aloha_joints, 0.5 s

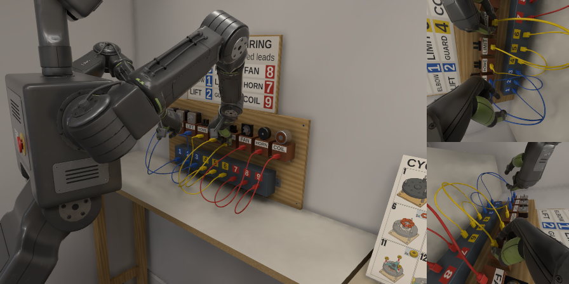R joints 124 -1 -145 86 55 12 23, 564 87 192, 62 14 -77, -23 97 -1, 0, tips 16 38 123, 16 61 125, 7 45 62, -10 43 56, -22 42 51. L joints 116 39 -123 134 51 -101 73, 416 257 197, 6 69 -72, -100 9 0, 16, tips 15 -25 125, 15 -69 126, 6 -43 74, -10 -41 66, -21 -39 60. Torso joints 409. Base. Camera -156 -803 509, 57 77 -27, 80 -59 1
[2.028, 0.683, -2.154, 2.346, 0.898, -1.761, 1.281, 0.17, 0.015, -0.025, 0.125, 0.015, -0.069, 0.126, 0.006, -0.043, 0.074, -0.010, -0.041, 0.066, -0.021, -0.039, 0.060, 2.158, -0.009, -2.539, 1.495, 0.963, 0.205, 0.405, 0.00, 0.016, 0.038, 0.123, 0.016, 0.061, 0.125, 0.007, 0.045, 0.062, -0.010, 0.043, 0.056, -0.022, 0.042, 0.051, 0.409, 0.000, 0.000, 0.000]

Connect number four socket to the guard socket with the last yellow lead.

[2.022, 0.681, -2.157, 2.343, 0.893, -1.759, 1.283, 0.17, 0.015, -0.025, 0.125, 0.015, -0.068, 0.126, 0.006, -0.044, 0.074, -0.010, -0.041, 0.065, -0.021, -0.039, 0.060, 2.129, 0.018, -2.498, 1.486, 0.798, 0.161, 0.529, 0.00, 0.020, 0.073, 0.103, 0.024, 0.023, 0.103, 0.007, 0.045, 0.063, -0.010, 0.043, 0.056, -0.022, 0.041, 0.051, 0.411, 0.000, 0.000, 0.000]
